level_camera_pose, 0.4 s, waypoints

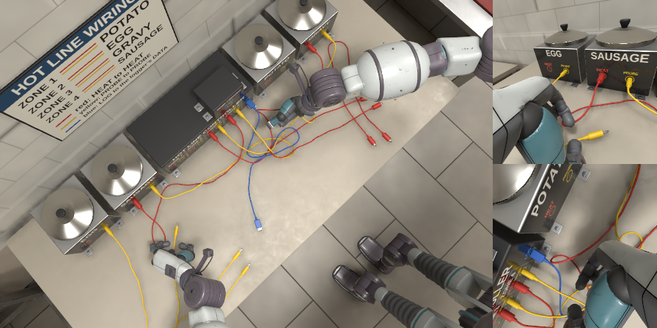R 54 1172 327, -75 45 -49, 28 88 38, 14, tips 24 34 133, 26 83 135, 9 54 93. L -242 1224 -39, -2 91 41, 99 6 -8, 12, tips 24 -35 133, 26 -81 136, 9 -54 92. Base. Camera 1260, -2 98 17, 100 2 0
R513793332425545451528588538014t500500500i500500500m500500500 L440806240498591541599506492012t500500500i500500500m500500500 B500500500

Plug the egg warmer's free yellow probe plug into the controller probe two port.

L439809244499591541599506490012t500501500i500499500
